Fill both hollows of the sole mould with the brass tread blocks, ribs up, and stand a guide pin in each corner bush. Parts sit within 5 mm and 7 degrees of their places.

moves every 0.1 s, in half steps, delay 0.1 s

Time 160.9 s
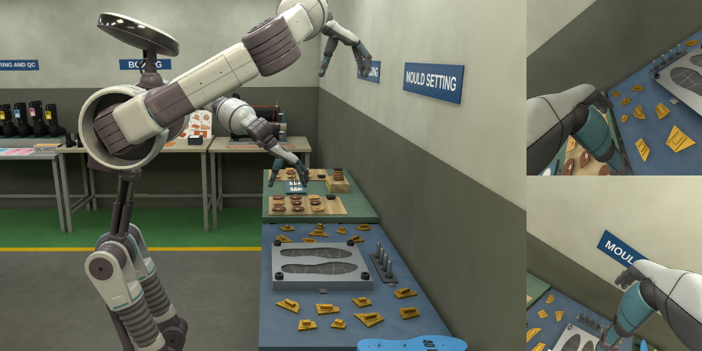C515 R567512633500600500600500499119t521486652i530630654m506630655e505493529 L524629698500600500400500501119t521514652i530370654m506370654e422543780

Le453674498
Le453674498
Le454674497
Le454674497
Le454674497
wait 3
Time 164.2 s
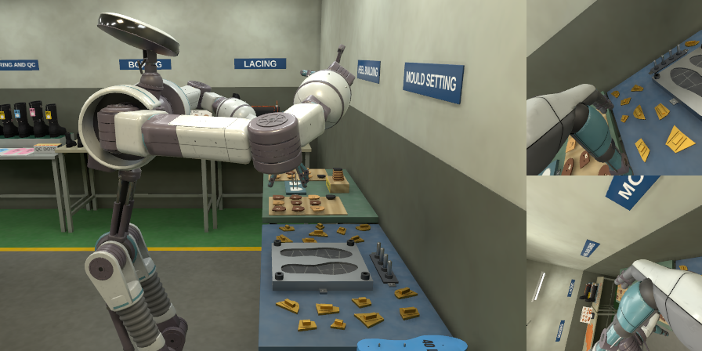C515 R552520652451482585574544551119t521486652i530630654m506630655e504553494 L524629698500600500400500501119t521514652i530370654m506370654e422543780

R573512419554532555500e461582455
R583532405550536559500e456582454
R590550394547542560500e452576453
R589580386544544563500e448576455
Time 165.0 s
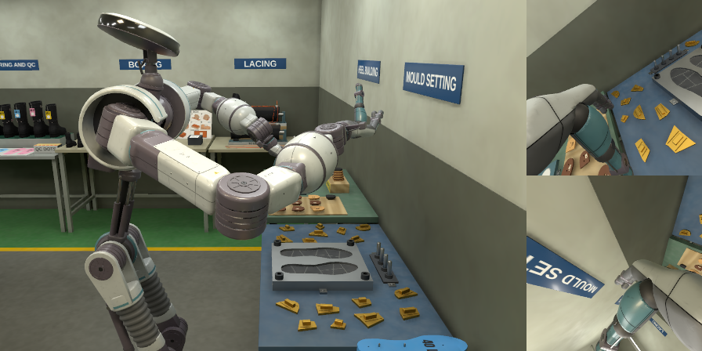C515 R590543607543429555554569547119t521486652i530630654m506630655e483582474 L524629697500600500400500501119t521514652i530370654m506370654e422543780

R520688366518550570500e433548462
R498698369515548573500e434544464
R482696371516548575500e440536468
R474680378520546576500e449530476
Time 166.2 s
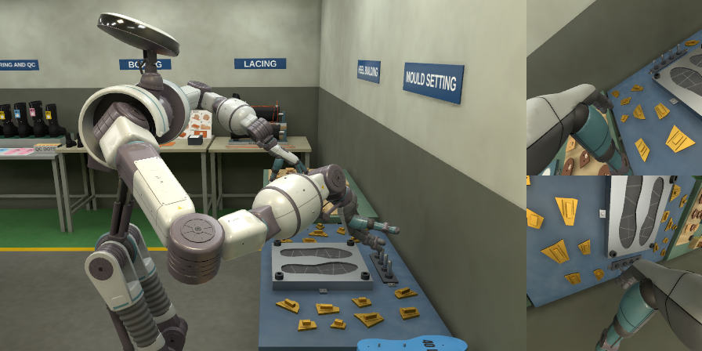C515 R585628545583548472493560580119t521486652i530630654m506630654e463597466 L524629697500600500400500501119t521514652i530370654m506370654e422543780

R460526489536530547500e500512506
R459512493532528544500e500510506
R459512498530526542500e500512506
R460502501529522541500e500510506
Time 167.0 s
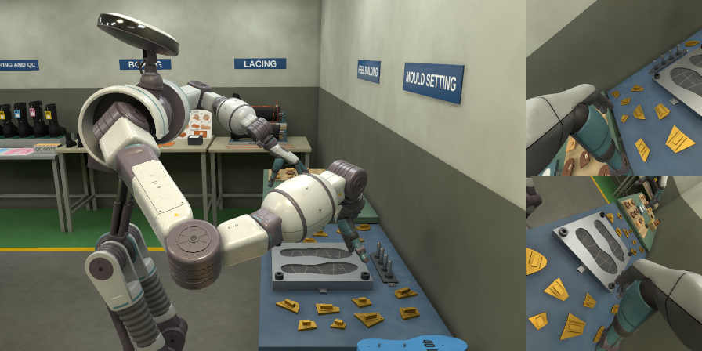C515 R565634544529594483501517598119t521486652i530630654m506630654e463601468 L524629697500600500400500501119t521514652i530370654m506370654e422543780

R472488504518510526500e499506503
R475486502515510524500e499504503
R480486503514508521500e501504504
R482488502510506518500e501506504
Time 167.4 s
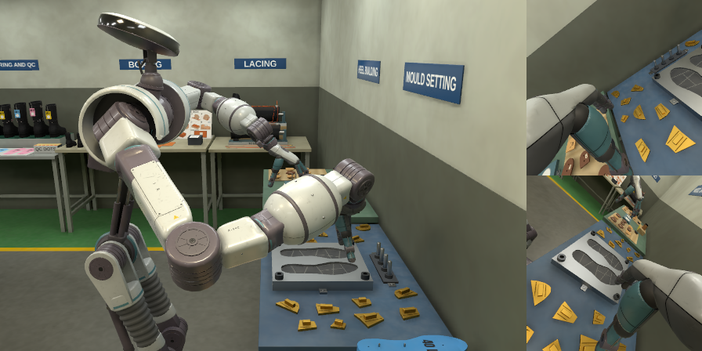C515 R559631545510599493506506600119t521486652i530630654m506630654e462603468 L524629697500600500400500501119t521514652i530370654m506370654e422543780

R486490503509504514500
R490490501506502511500
R492494501505502507500
hold
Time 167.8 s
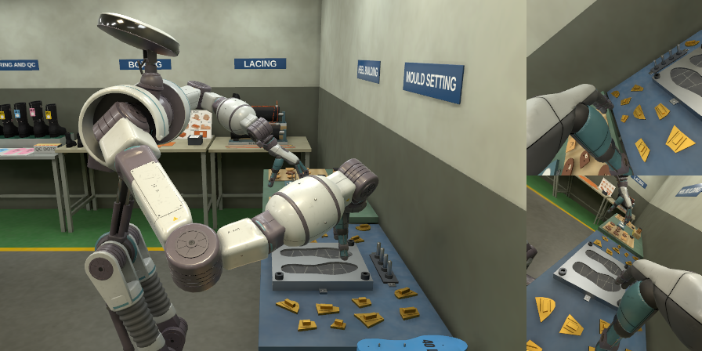C515 R555629546501600499508501600119t521486652i530630654m506630654e462603469 L524629697500600500400500501119t521514652i530370654m506370654e422543780

R498500501501500502500
hold
hold
hold
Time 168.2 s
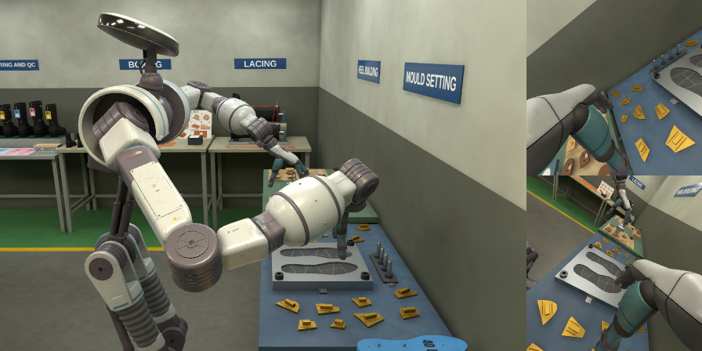C515 R555629546500600500508500600119t521486652i530630654m506630654e462603469 L524629697500600500400500501119t521514652i530370654m506370654e422543780

Ri499500500m500498500
Ri497500500m500476498
Ri494500500m500447482
Ri493500499m502434454
Rm503452449
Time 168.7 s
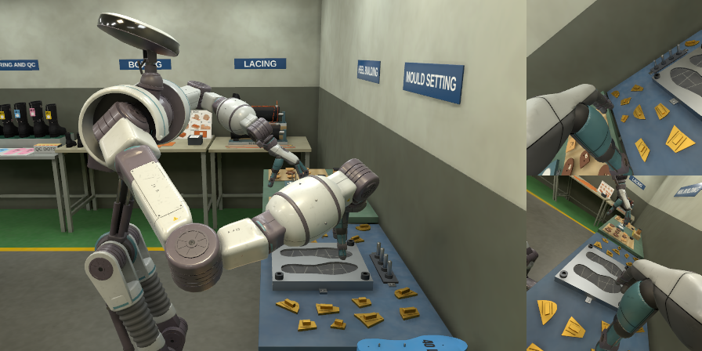C515 R555629546500600500508500600102t521486652i525629653m506588644e462603469 L524629697500600500400500501119t521514652i530370654m506370654e422543780

Rm502479464
hold
Rm500498492
Ri500499500m500500494
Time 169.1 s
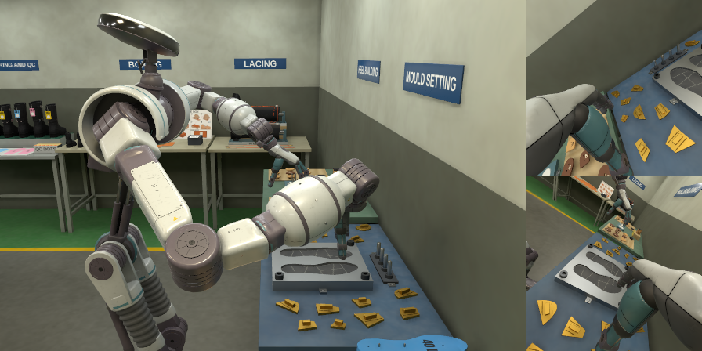C515 R555629546500600500508500600083t522486652i522626654m508554598e462603469 L524629697500600500400500501119t521514652i530370654m506370654e422543780

R502502499t500503501i500496501
R503504501t500507501i500494500
R507514502t500510501i499494499
R511526502500498500500t499511501i499493499
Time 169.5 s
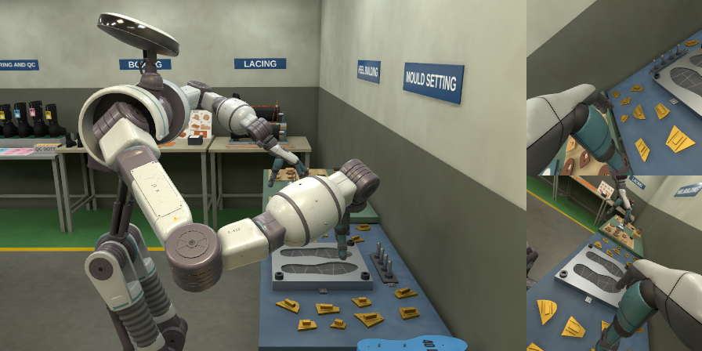C515 R555629546500600500508500600074t522491653i522618656m508555593e463604469 L524629697500600500400500501119t521514652i530370654m506370654e422543780

R518538502500496500500t500510500i500492499
R520542503t500510500i500491500
R522546503500496500500t500510500i500490496
R522546503t500509499i501490490
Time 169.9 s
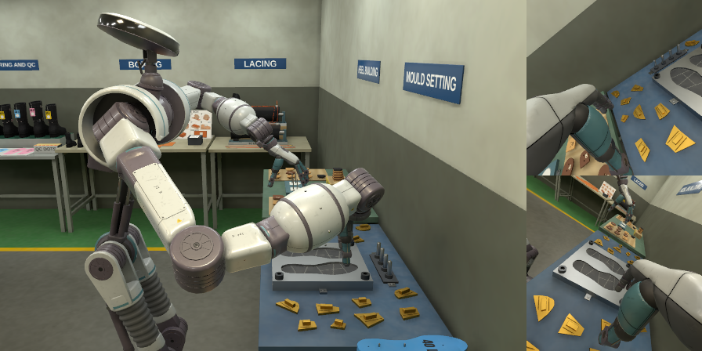C515 R559637547500600500506500600056t522505653i521607655m508555593e465607473 L524629697500600500400500501119t521514652i530370654m506370654e422543780

R522546503499496498500t500510493i502490485
R521546505499496498500t502510487i503491485
R521546505t502510484i502491491
R522546503500498500500t502506487i502491496
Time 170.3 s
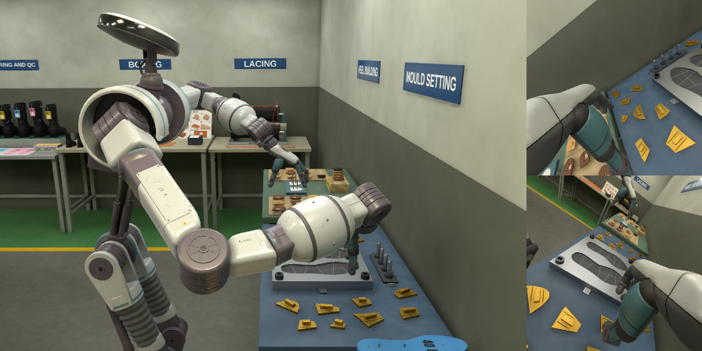C515 R564647547500600500503500600035t523519644i524592637m508555593e467610477 L524629697500600500400500501119t521514652i530370654m506370654e422543780

R522546503499496498500t500507492i501491499
R522546503499496498500t500508496
R523546505499496498500t500510499i500495500
R523546505500496500500i501495500
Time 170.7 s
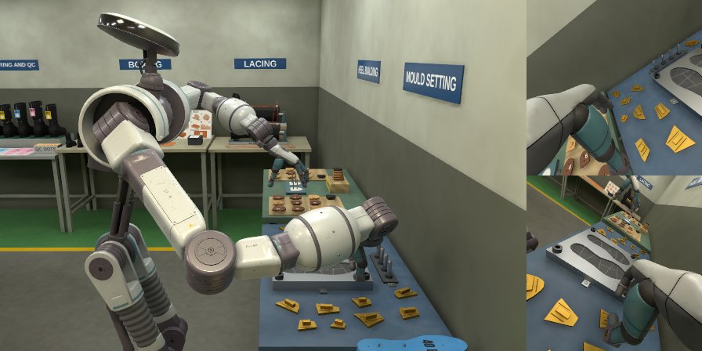C515 R569657548500600500501500600020t524528633i526583635m508555593e470613483 L524629697500600500400500501119t521514652i530370654m506370654e422543780

R520546503t500507500
R518546504499498498500t500501500i500499500
R513542502497498499500t501502498i501495498m500500498
R507538502t500498500i500499500m501500500
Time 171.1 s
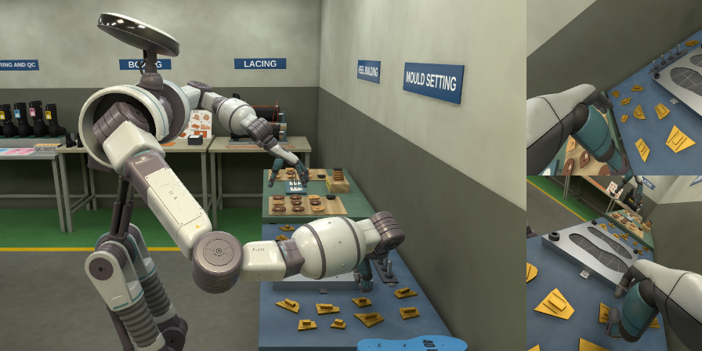C515 R573667549500600500499500600012t524535634i526579635m508554593e473615488 L524629697500600500400500501119t521514652i530370654m506370654e422543780

R503526501t500502500
R500518500t500501500i500499500m500500501
Rt501508497i501493497m500500497
Rt500501500i500501500m499500500
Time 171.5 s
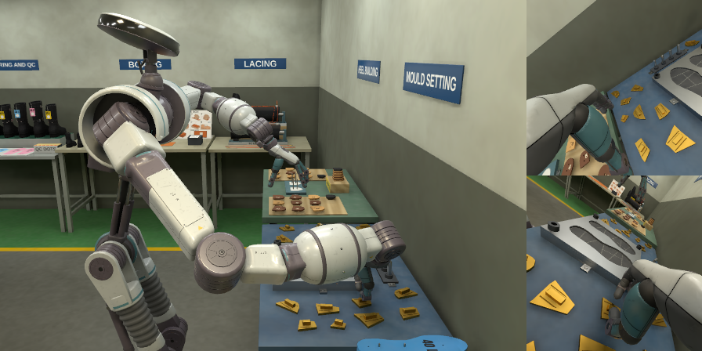C515 R574672549500600500498500600009t524536633i527576635m509554593e473617489 L524629697500600500400500501119t521514652i530370654m506370654e422543780

Rt500500501i500501500m500500501
Rt499499502i499505502
hold
hold
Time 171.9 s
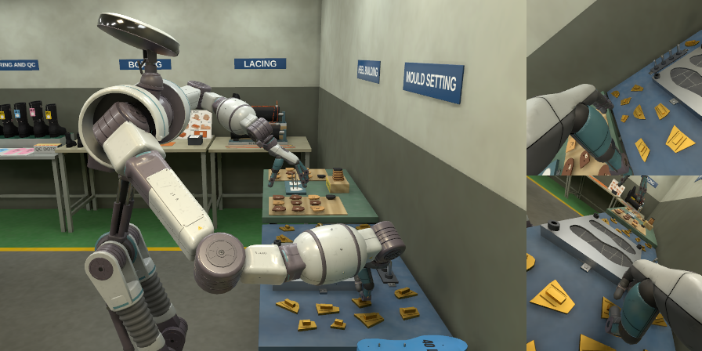C515 R574672549500600500498500600008t524538633i527577635m509554593e473617489 L524629697500600500400500501119t521514652i530370654m506370654e422543780

hold
R500502500502500499500
R503508501
R504510501
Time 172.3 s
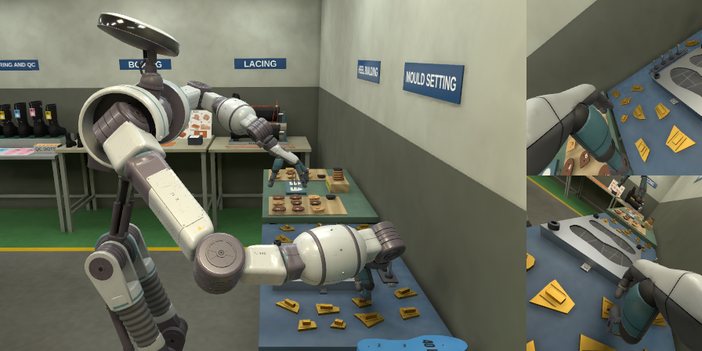C515 R574673549500600500498500600008t524538634i526578635m509554593e473617489 L524629697500600500400500501119t521514652i530370654m506370654e422543780

R507510502
R504510501
R500512500
R499510498
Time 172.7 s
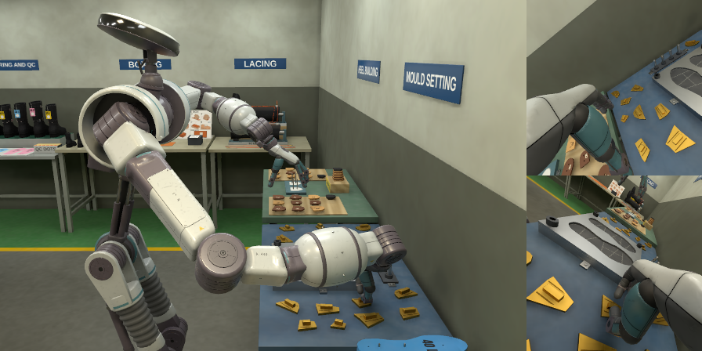C515 R575675549500600500498500600008t524538634i526578635m509554593e473618490 L524629698500600500400500501119t521514652i530370654m506370654e422543780

R500510500
R500510500
R500510500
R500510500
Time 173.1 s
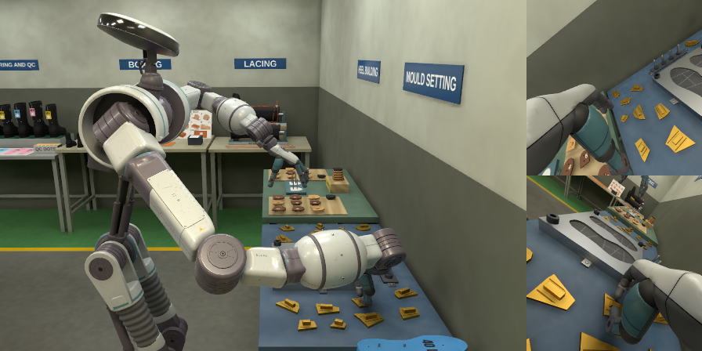C515 R575677549500600500498500600008t524538634i526578635m509554593e473618491 L524629697500600500400500501119t521514652i530370654m506370654e422543780

R500510500
R500512500
R499512498
R500500500i500500501
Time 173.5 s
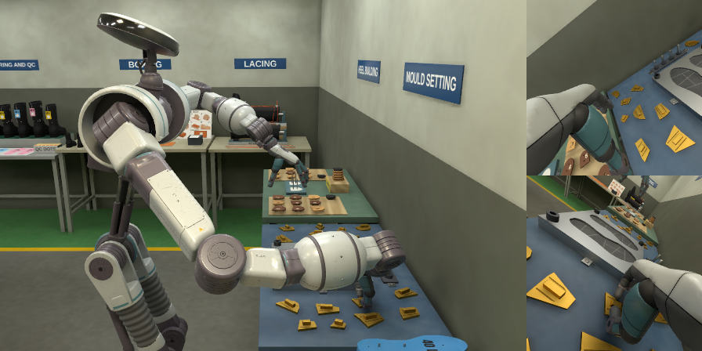C515 R575678549501600501498499600007t524539633i526578634m509554593e473619491 L524629698500600500400500501119t521514652i530370654m506370654e422543780

hold
R502500499t501500500
hold
hold
hold
